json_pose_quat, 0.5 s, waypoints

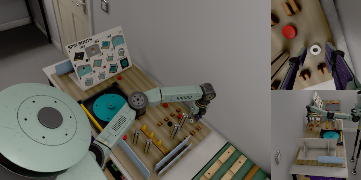R 881 -65 41, 0 0 -100, 92 -40 0, 43. Base. Camera 108 -318 1023, 48 47 -74, 77 -63 9
{"arm": {"position": [0.881, -0.065, 0.041], "rotation": [0.002, -0.838, -0.546, -0.002], "gripper": 0.043}, "base": [0.000, 0.000, 0.000]}

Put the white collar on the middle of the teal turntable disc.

{"arm": {"position": [0.881, -0.064, 0.031], "rotation": [0.002, -0.840, -0.542, -0.002], "gripper": 0.014}}
